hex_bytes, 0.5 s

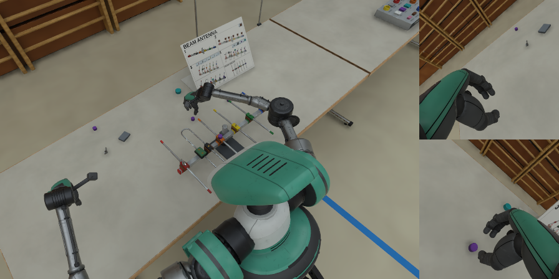R -107 1083 973, 0 100 -1, -66 0 75, 34, tips 15 22 125, 24 71 125, 6 71 125, -10 40 66, -21 39 60. L -484 919 419, 0 100 1, 67 0 -74, 28, tips 15 -25 124, 23 -68 126, 6 -69 125, -10 -40 66, -21 -39 59. Base. Camera 1157, -1 81 59, 100 2 0

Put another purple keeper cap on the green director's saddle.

80E7FBA4B800800800AF67FF82A8008007E68008017DD801800800800800800800800800800800800800B46800800800800800800800800800800800800800800800800800800
